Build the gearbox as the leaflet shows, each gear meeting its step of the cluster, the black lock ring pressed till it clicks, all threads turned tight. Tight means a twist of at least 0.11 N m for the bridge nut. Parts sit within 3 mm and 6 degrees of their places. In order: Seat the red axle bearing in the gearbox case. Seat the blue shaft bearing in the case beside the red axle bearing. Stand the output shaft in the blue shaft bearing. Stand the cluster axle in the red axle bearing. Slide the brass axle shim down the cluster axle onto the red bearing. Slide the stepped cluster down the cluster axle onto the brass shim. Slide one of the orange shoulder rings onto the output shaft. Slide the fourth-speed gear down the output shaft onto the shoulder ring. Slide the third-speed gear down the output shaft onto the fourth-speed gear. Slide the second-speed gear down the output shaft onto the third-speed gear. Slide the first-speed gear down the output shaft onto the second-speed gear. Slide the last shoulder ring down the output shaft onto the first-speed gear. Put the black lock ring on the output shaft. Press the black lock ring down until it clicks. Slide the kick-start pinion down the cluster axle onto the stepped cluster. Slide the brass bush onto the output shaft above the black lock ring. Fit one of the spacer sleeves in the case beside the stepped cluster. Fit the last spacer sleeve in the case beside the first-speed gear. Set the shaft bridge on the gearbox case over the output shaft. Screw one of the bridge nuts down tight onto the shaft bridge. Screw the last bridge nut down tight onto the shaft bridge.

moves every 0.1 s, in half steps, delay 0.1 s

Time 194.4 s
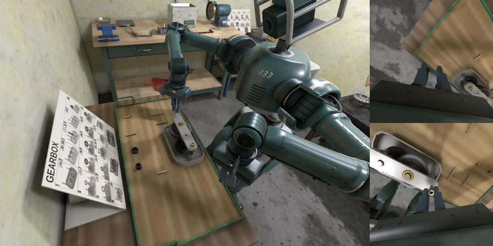C542 R501633416499600500412499548013e496571490 L542620318501600500424500565026e610573289

hold
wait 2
R500504500
R500508500
R500510500
R501510498
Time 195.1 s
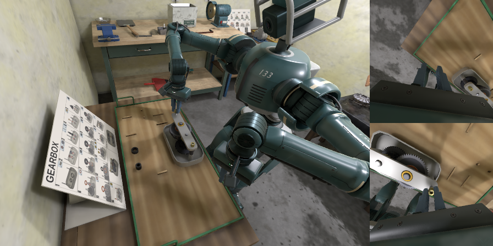C542 R501634416499600500412499548013e496571490 L542620318501600500424500565026e610573289

R501510498
R500508500
hold
R502500501500498500500
hold
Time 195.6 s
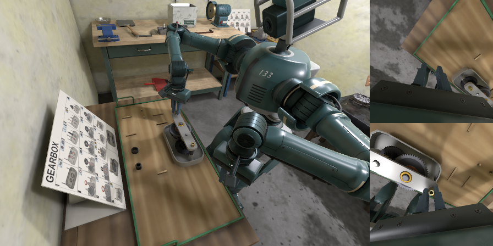C542 R501636416499600500412499547013e496572490 L542620318501600500424500565026e610573289

hold
R500502500500546500500
R500502500500592500500
R500502500500612500500e501492498
R502502501500612500500
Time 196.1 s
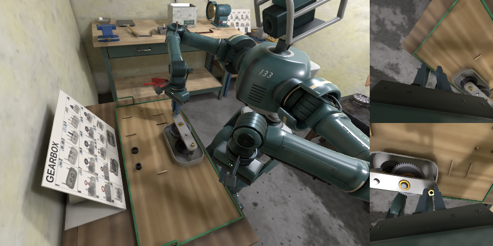C542 R501636416499600500439499579013e496572490 L542620318501600500424500565026e610573289

R502502501500612500500
R502504501498612499500e502494501
R502504501498614499500
R502504501500616500500
R502504501501614498500e502488496
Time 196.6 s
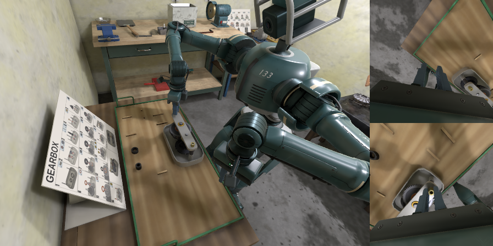C542 R501636416499600500537500593013e496570490 L542620318501600500424500565026e610573289

R503504499499614497500
R501504498500614500500
R501504498500612500500
R501504498500612500500
R501504498498614499500e503488499
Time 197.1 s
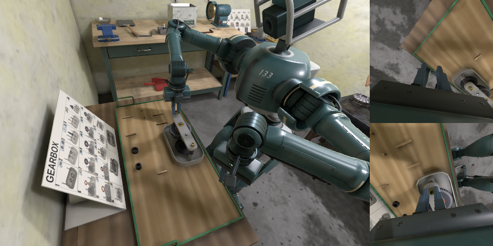C542 R501636417499600501599501515013e497568489 L542620319501600500424500565026e610573289

R501504498498612499500
R501504498500614500500
R501504498500614500500
R501504498500612500500e502488496
R501504498500614500500
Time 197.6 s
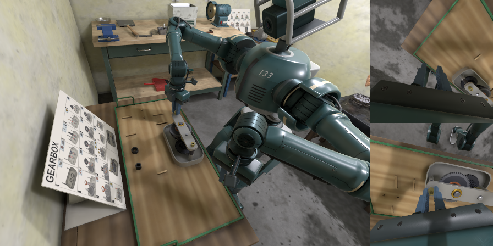C542 R501636416499600500564501423013e497565489 L542619319501600500424500565026e610573289

R500504500500614500500
R500504500500612500500
R500504500500612500500e504482496
R500504500500614500500
R500504500500614500500
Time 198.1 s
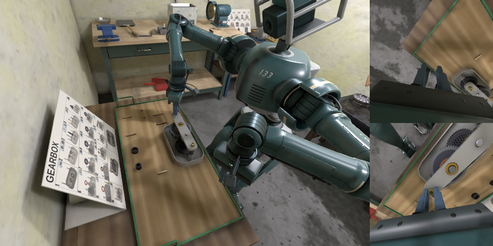C542 R501636416499600500466500406013e498562488 L542620318501600500424500565026e610573289

R500504500500614500500
R500504500500606500500
R500504500500570500500
hold
hold
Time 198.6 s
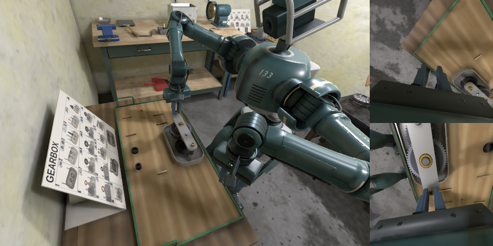C542 R501636416499600500408499461013e499559487 L542620318501600500424500565026e610573289

hold
R500500500500500500500
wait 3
R500500500500500500510
R500500500500500500509
hold
hold
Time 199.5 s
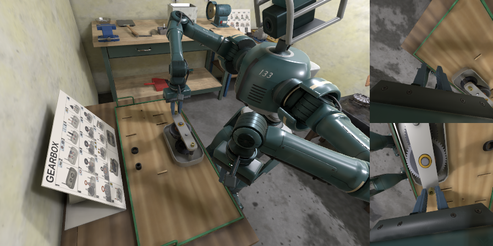C542 R501636416499600500408499462022e499559487 L542620318501600500424500565026e610573289

R500500500500480500500
R500502500500436500500
R500504500500400500500
R500502500500384500500
R500500500500380500500e497510505
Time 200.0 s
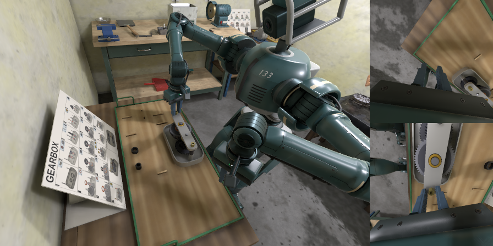C542 R501636416499600500438500421022e498562488 L542620318501600500424500565026e610573289

R500500500500380500500
R500500500500382500500
R500500500500380500500
R499500502500380500500e499508502
R500500500500382500500
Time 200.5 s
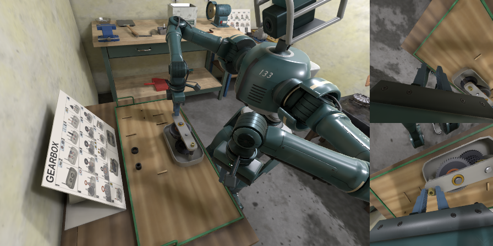C542 R501636416499600500532501405022e497565488 L542620318501600500424500565026e610573289

R500500500500380500500
R500500500500382500500
R500500500500382500500e498506499
R500502500500380500500
R500500500500380500500
